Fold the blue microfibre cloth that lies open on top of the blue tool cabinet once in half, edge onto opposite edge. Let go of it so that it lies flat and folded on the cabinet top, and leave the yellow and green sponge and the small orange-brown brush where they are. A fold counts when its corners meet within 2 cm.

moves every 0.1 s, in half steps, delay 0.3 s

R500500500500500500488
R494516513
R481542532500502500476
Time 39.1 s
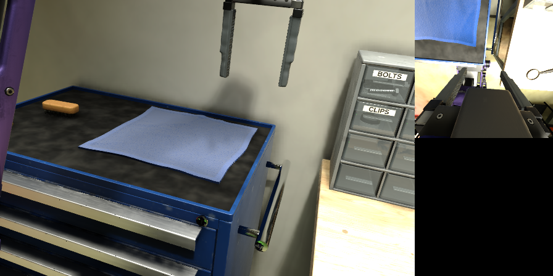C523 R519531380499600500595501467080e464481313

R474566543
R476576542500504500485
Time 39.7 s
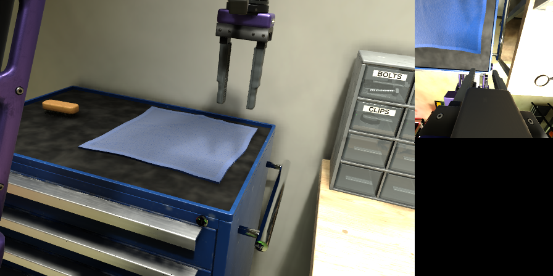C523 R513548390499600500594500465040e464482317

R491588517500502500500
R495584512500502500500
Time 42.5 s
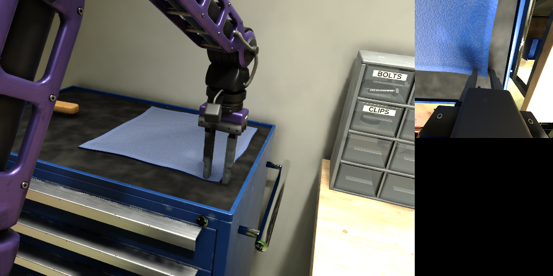C523 R510585396499600501593501462020e468486326

R494504501
R492504502500500500495
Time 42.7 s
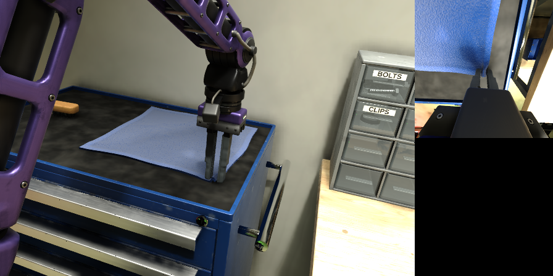C523 R509585396499600501593502462008e468486326

R492504502
hold
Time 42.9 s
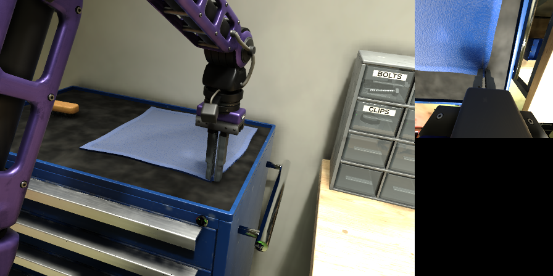C523 R509585396499600501593502462006e468486326

hold
R498504501
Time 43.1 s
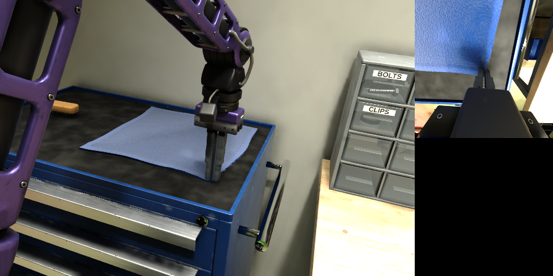C523 R508585396499600501593502462004e468486326

hold
hold
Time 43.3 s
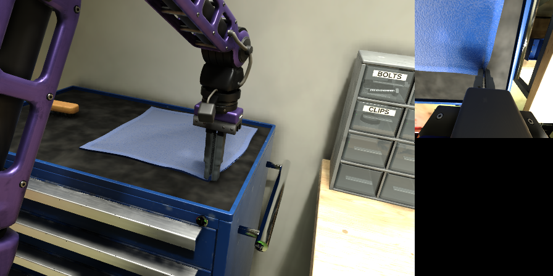C523 R508585397499600501593502462004e468486326

R501464509499500498500
R500424521498500497500
R491406528496498493500
R478408534496498493500
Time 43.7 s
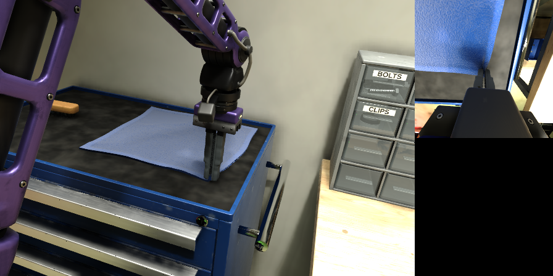C523 R508582397499600501593501462004e467486326

R459418540498498492500
R443432545497500490500
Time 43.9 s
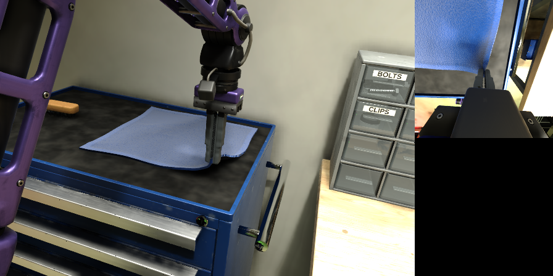C523 R507571400501600500593498463004e466485325

R428450546495500491500
R418464545495498491500
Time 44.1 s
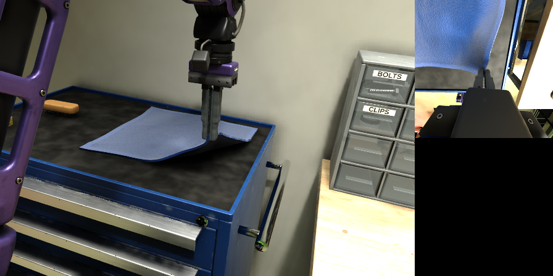C523 R503562405504600499593496463004e464485326

R412480539498498492500
R405492536498498492500
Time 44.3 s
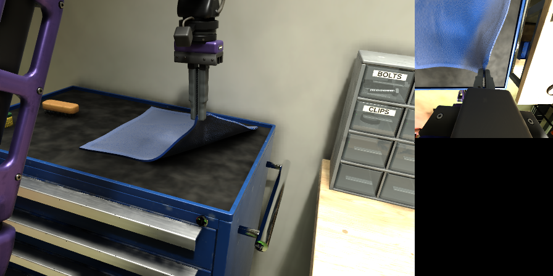C523 R495556410508600497593492463004e462486328

R405500532498498492500
R405508527498498492500
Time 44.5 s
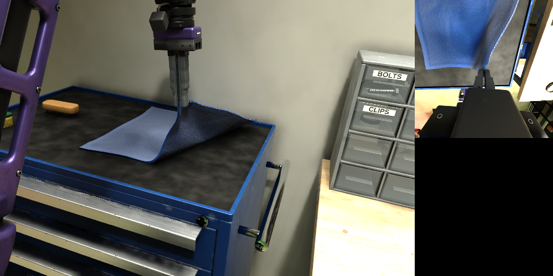C523 R485553414511599496593488464004e459486331

R412518519
R424528512499500498500
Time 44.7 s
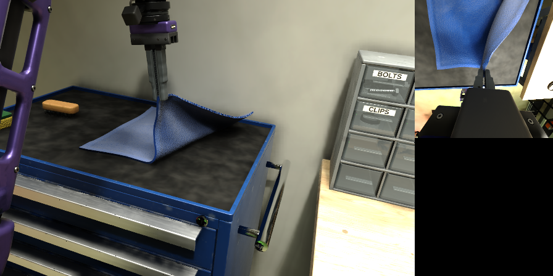C523 R474553418514599495592485465004e456487333

R455520505
hold
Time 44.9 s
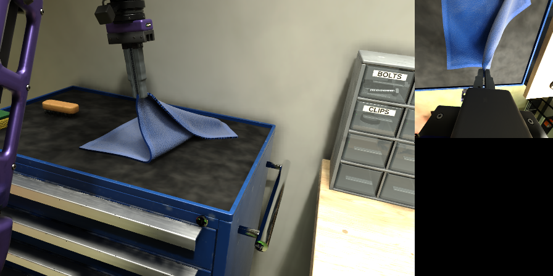C523 R464555420516598494592483466004e453488336

hold
hold
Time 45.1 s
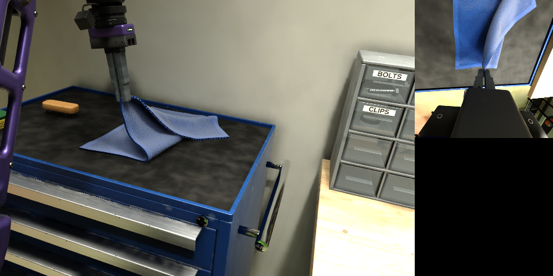C523 R458558421517598494592482466004e451489337

hold
hold
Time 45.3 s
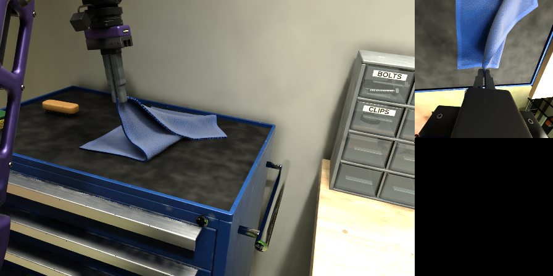C523 R458558421516598494592483466004e451489337

R500500500499500498500
hold
R490506499
R467520498498498497500
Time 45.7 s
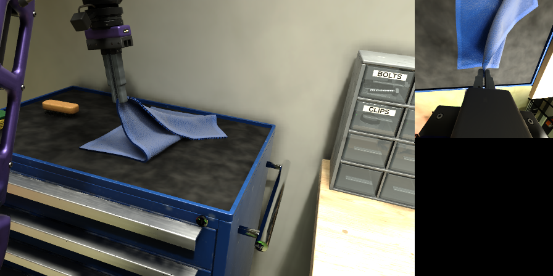C523 R459558421516598494592483466004e451489337

R450538497499496494500
R456558496498496492500
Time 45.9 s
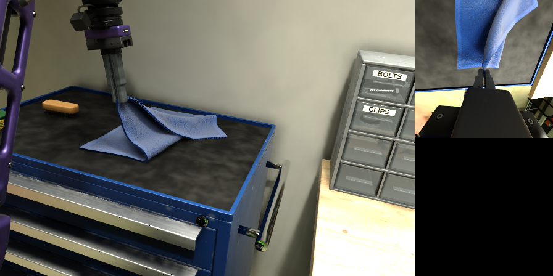C523 R458558421517598494592482465004e451489337

R468568493498498492500
R473570493497498495500
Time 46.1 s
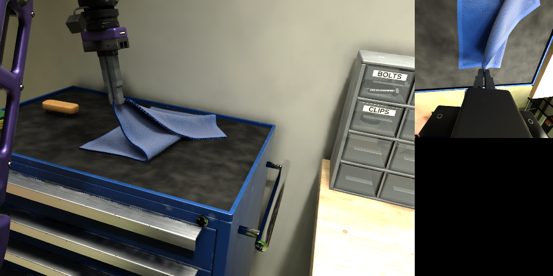C523 R453561420518598493592480467004e449489337

R478560490497496495500
R481550490
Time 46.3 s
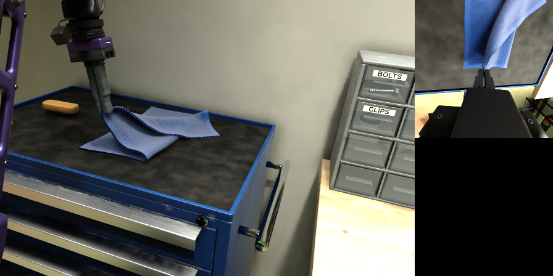C523 R449568420521597492592477468004e447490339

R484534493
R493516495
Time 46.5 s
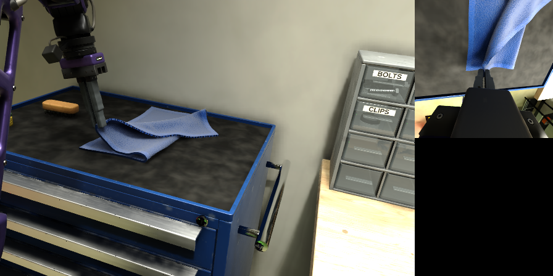C523 R446575419523597492592475469004e446491340

hold
hold
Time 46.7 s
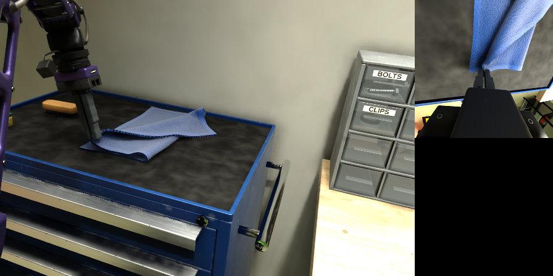C523 R444580418524597491592474470004e445491341

hold
R500498500501500497513
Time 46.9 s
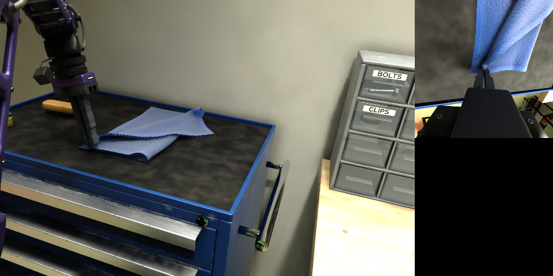C523 R444582417524597491592474470004e445491341

hold
R498500501500500500500
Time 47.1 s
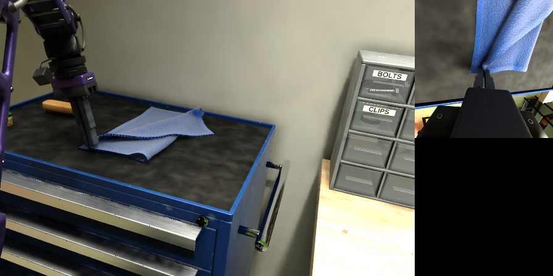C523 R444582417524597491592474470004e445491341

hold
hold
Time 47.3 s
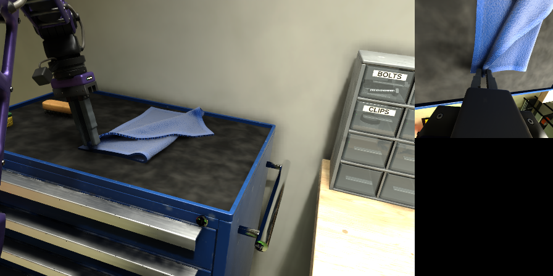C523 R444581417525596492592473470017e445491341

hold
hold
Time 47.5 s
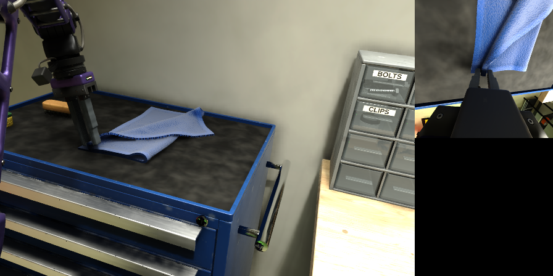C523 R444581417525596492592474470017e445491341

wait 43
R500500500500500500516
R490500503503500510500
R475500510507500524517
R460502514511500531500
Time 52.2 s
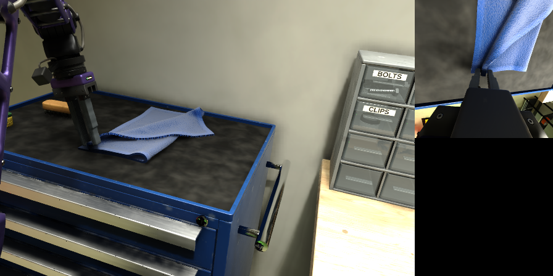C523 R444581417525596492592474470019e445491341

R448506518511500531500
R460512514508500521500
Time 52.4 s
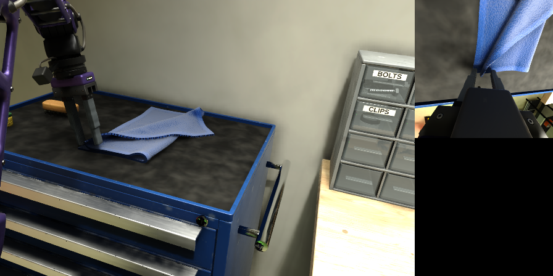C523 R441581418517598494593482469036e446491340

R482516506
R496512500
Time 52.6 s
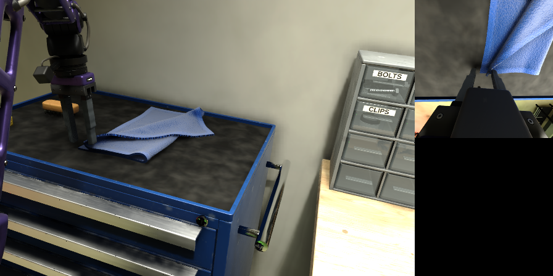C523 R435582420505600498595495468036e448490339

R500504500
R506474503500502500500
